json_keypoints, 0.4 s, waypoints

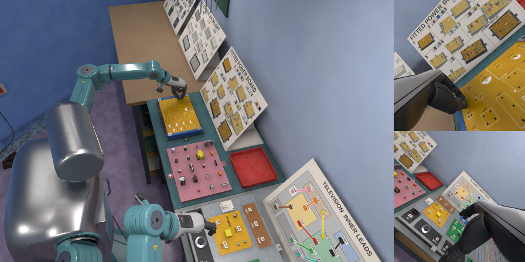R 404 -252 1120, 0 0 -100, 100 0 0, 96, tips 15 -12 123, 21 106 124, 4 106 125. L 567 520 900, 8 0 -100, -99 -6 -8, 0, tips 15 -37 125, 16 -55 125, 6 -44 67. Base. Camera 318 -536 1916, 20 61 -76, 96 -28 3
{"right": {"points": [403.7, -252.0, 1240.0, 345.7, -252.1, 1120.0, 461.7, -252.0, 1120.0], "thumb": [15.0, -12.0, 123.1], "index": [21.2, 105.6, 124.3], "middle": [4.0, 106.3, 125.3]}, "left": {"points": [557.3, 520.8, 1019.4, 557.3, 519.8, 899.0, 577.2, 521.0, 900.6], "thumb": [14.6, -37.4, 124.8], "index": [16.3, -54.9, 125.5], "middle": [6.4, -43.9, 67.4]}, "base": [0.0, 0.0, 0.000]}

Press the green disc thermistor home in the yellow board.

{"right": {"points": [403.6, -252.2, 1239.6, 345.6, -252.2, 1119.6, 461.6, -252.2, 1119.5]}, "left": {"points": [557.5, 520.8, 1019.6, 555.7, 519.7, 899.0, 579.0, 521.2, 900.9], "thumb": [14.6, -32.5, 124.8], "index": [15.2, -60.6, 125.4], "middle": [6.4, -44.0, 70.2]}, "base": [-0.5, 0.4, 0.000]}
